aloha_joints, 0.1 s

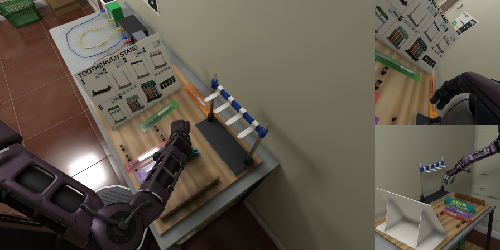R joints -37 60 14 94 99 -23 -62, 357 -437 208, 25 -9 -96, 88 44 19, 28, tips 12 19 105, 20 60 106, 5 60 106, -8 34 55, -18 32 50. Torso joints 925. Base. Camera 14 -584 893, 49 17 -86, 27 -96 -4
[-0.653, 1.042, 0.241, 1.642, 1.725, -0.408, -1.077, 0.35, 0.012, 0.019, 0.105, 0.020, 0.060, 0.106, 0.005, 0.060, 0.106, -0.008, 0.034, 0.055, -0.018, 0.032, 0.050, 0.925, 0.000, 0.000, 0.000]

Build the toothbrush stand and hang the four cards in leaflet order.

[-0.592, 0.998, 0.182, 1.561, 1.788, -0.578, -1.305, 0.35, 0.012, 0.019, 0.105, 0.020, 0.060, 0.106, 0.005, 0.060, 0.105, -0.008, 0.034, 0.055, -0.018, 0.033, 0.049, 0.925, 0.000, 0.000, 0.000]
